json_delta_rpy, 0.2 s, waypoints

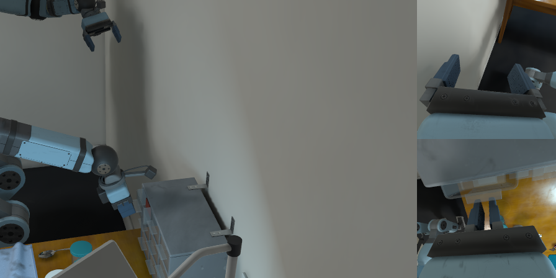R 495 -759 171, 36 1 -93, 0 -100 0, 13. L 574 23 325, 30 -75 -59, -95 -23 -19, 94. Camera 227 -2041 1175, 30 81 -51, 95 -31 8

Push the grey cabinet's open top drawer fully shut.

{"right": {"position": {"x": 12.2, "y": 0.3, "z": 1.0}, "rotation": {"roll": -0.2, "pitch": -0.2, "yaw": 0.0}}, "left": {"position": {"x": -0.2, "y": 0.3, "z": 0.1}}}
